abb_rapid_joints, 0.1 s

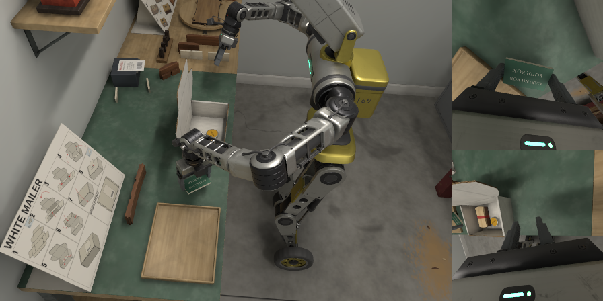R joints 46 66 -37 120 80 -80 43, 436 -246 181, 33 32 -89, 8 -95 -31, 34. L joints 94 50 -113 93 91 -69 -12, 469 273 58, 0 0 -100, -81 -59 0, 90. Torso joints 469. Base. Camera 352 977 1082, 1 -64 -77, -100 -6 4
T_ROB_R: MoveAbsJ [45.8,66.3,-37.3,119.8,80.4,-80.0,42.5], vmax, fine, tool0;
T_ROB_R: g_MoveTo 33.6;
T_ROB_L: MoveAbsJ [93.7,50.1,-113.5,92.9,91.4,-69.2,-11.9], vmax, fine, tool0;
T_ROB_L: g_MoveTo 89.9;
Set_torso [468.9];
Set_base [0.0,0.0,0.0];

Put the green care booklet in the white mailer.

T_ROB_R: MoveAbsJ [45.8,66.4,-37.3,119.8,80.4,-79.9,42.5], vmax, fine, tool0;
T_ROB_L: MoveAbsJ [94.7,50.4,-113.1,94.2,91.7,-70.4,-13.1], vmax, fine, tool0;
T_ROB_L: g_MoveTo 85.9;
Set_base [-0.1,0.0,0.0];
